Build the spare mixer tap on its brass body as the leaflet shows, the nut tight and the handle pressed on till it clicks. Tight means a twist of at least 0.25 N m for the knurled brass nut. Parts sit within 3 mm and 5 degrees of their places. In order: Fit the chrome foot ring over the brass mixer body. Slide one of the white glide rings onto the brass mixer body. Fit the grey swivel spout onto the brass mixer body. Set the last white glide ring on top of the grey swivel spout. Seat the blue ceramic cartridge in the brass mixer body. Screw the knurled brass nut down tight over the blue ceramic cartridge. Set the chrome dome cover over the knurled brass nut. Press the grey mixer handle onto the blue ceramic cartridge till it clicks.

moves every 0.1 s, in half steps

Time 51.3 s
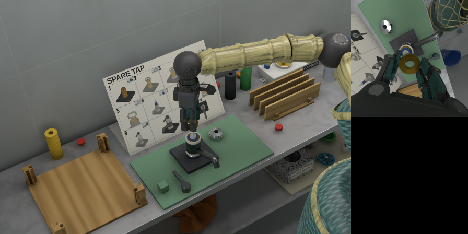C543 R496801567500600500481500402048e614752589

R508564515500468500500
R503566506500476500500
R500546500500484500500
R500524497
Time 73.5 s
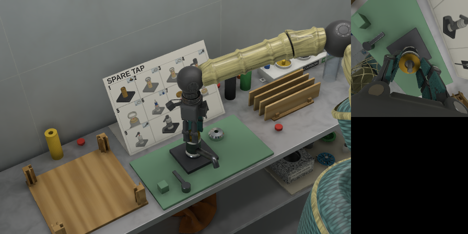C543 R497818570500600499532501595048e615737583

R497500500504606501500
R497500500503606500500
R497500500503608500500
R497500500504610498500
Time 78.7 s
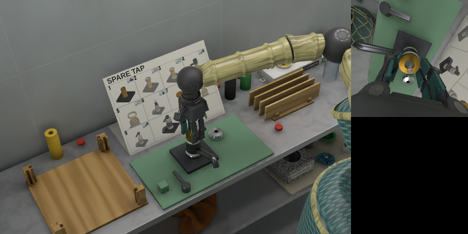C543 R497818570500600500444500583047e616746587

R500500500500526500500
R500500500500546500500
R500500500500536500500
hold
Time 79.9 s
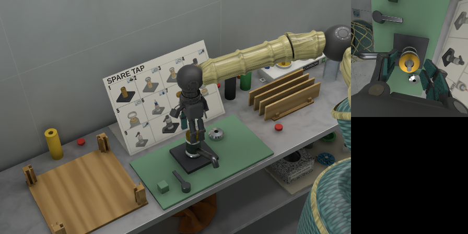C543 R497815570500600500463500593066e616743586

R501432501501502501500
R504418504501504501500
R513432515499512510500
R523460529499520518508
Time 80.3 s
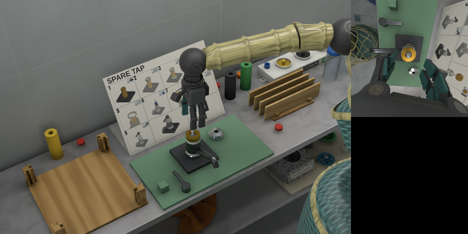C543 R499800572495600500469498595066e620736584

R530500538498524523500e575516525
R532532540497526524500
R530550538497526524500
R532550540498526526500
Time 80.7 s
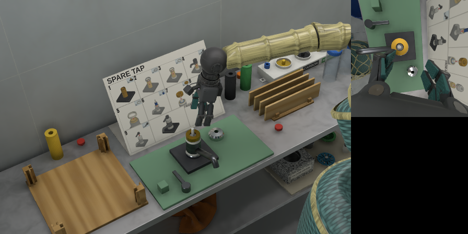C543 R505807581477597501489496599074e636741590

R532548540498528526500
R532548540498528526500
R530548538500526524500
R530550538500524524500
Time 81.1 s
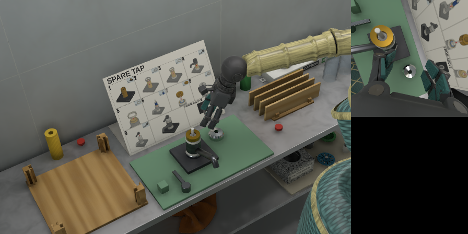C543 R512818589460592507510497599074e652748593

R528558534498522523500
R523562529498520517500
R514556518499512510500
R505540507500506506500
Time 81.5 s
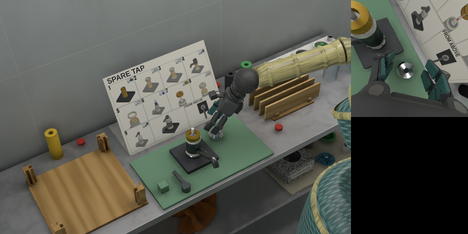C543 R516830595452587511522500598074e662756596

R500522500
hold
hold
hold
R500500500
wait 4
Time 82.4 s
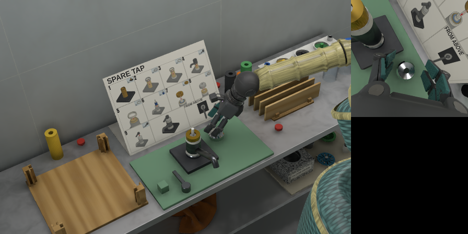C543 R516832595451587512523500597074e662757596

R500510500
R500522500
R500530500
R500528500
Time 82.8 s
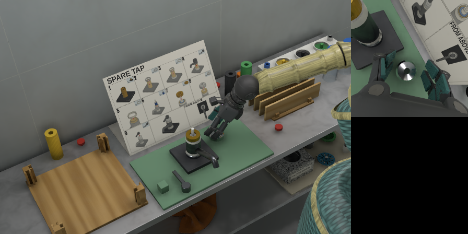C543 R517837595451587512523500597074e662759596

R500524500
R499518499e499516504
R499512499
R500506500
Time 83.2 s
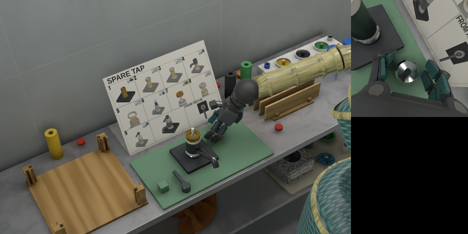C543 R516840595451587512523500597074e661762597

R501502499
hold
R500500500
hold
R500500500500500500460
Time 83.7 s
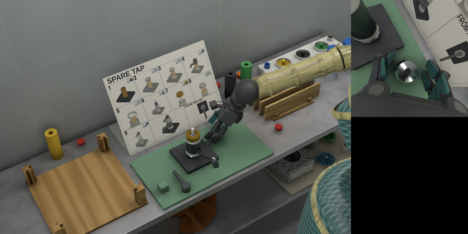C543 R517840595451587512523500597074e661762597

R499500499500500500460
R499500499500500500460
R500498500500500500460
R500496500500500500490
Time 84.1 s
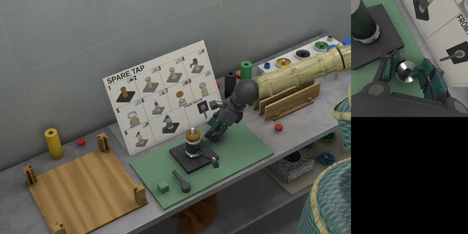C543 R517840595451587512523500597056e661762597

R500480500500500500490
R497460497500500500490
R492438490500504500500
R486424482500510500500
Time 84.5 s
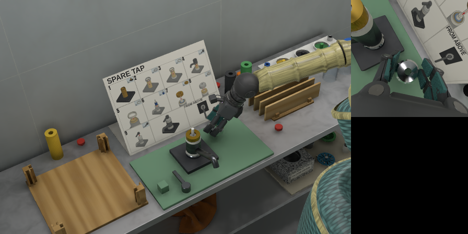C543 R516830594451586512525500597056e662757596

R476418473501516499500
R466420463501522499500
R460424458500528500500
R457424455500530500500e442440477
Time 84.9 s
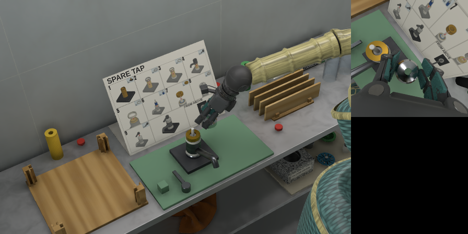C543 R508813586455587521542500591056e653744592

R458424454500530500500
R458428454500530500500
R455434451500530500500
R455450451500530500500
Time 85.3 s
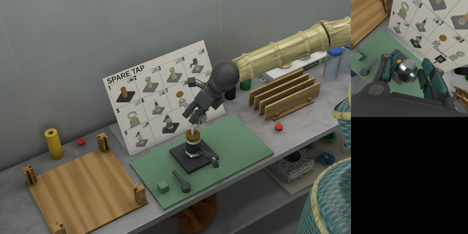C543 R499798575461587530561500579056e640730585

R467502465501524501500
R482550481501514501500
R494562495
R499544499
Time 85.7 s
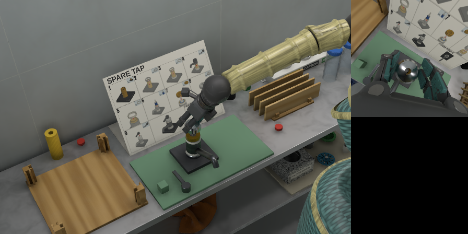C543 R495807572463586535568500573056e630728582

R500522497
hold
hold
hold
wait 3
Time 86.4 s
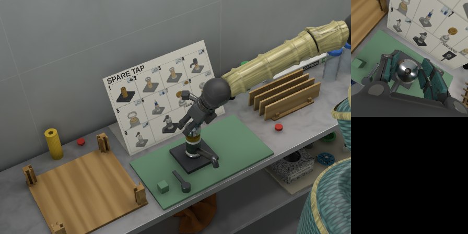C543 R495808572463586534568500573056e629729583

R500508500
R500516500
R500518500
R501518499
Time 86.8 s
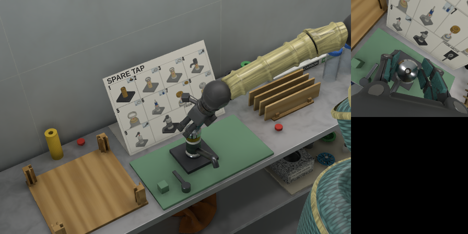C543 R495811572463586534568500573056e629730583

R501518499
R500518500
R500518500
R500516500
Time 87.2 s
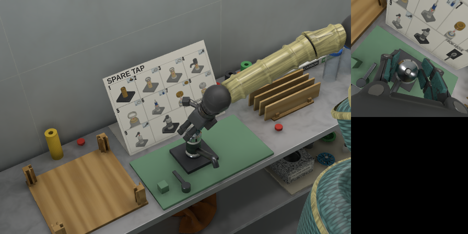C543 R496816572463586534568500573056e628732584

R500510500
hold
hold
R500502500500500500518
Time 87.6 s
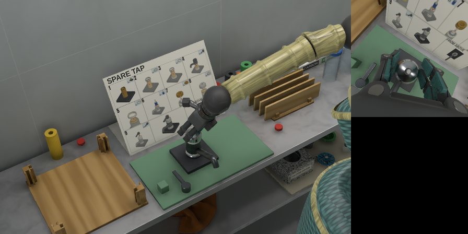C543 R496816572463586534568500573056e628732584

hold
hold
R499498499
R499490499
